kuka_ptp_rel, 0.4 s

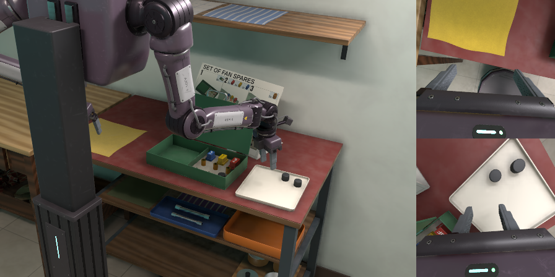R joints 6 3 13 74 2 -71 15, 495 -352 860, 15 -8 -99, -50 -87 -1, 50. L joints -55 37 -5 125 0 -49 49, 244 287 917, 35 8 -93, 22 -98 0, 110. Torso joints 938. Base. Camera -855 -900 1702, 76 45 -46, 52 -85 3

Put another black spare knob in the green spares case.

R: PTP_REL {A1 10.67, A2 3.09, A3 2.60, A4 -14.56, A5 3.99, A6 3.10, A7 4.16}
L: PTP_REL {A1 -0.22, A2 0.06, A3 0.04, A4 0.06, A5 0.15, A6 0.17, A7 -0.04}
